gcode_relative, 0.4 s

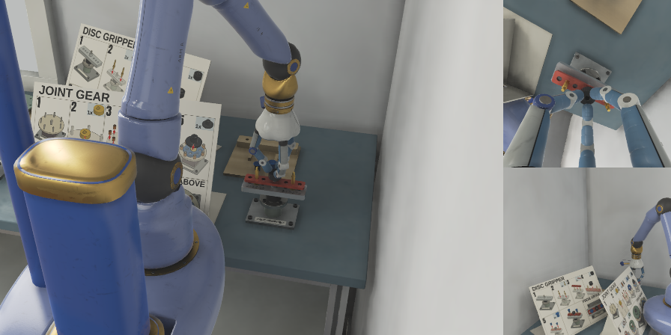R 342 -170 129, 0 1 -100, -3 -100 -1, 15, tips 0 -14 145, 15 5 145, -14 9 144. Base. Camera -718 -334 860, 81 16 -56, 21 -98 2

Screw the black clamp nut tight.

G91 G1 X0.9 Y-1.0 Z0.8 A-0.4 B0.1 C-45.9 S0.1
